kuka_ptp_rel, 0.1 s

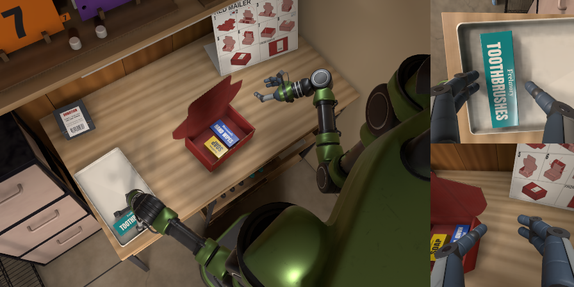R joints 42 -9 110 62 -100 36, 483 -352 996, 76 7 -64, 9 -100 0, 52, tips 0 -35 146, 12 34 147, -12 35 147. L joints 11 -9 97 8 -47 149, 472 311 844, 4 22 -98, 98 -22 -1, 78, tips 0 48 145, 12 -47 146, -12 -47 147. Torso joints 745. Base. Camera 132 369 2094, 25 -34 -90, -69 -72 8

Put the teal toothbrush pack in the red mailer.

R: PTP_REL {A1 -0.09, A2 0.03, A3 -0.02, A4 -0.03, A5 0.06, A6 0.06}
R: GRIP(52.5)
L: PTP_REL {A1 -0.02, A2 0.11, A3 -0.29, A4 0.01, A5 0.16, A6 0.00}
L: GRIP(78.8)
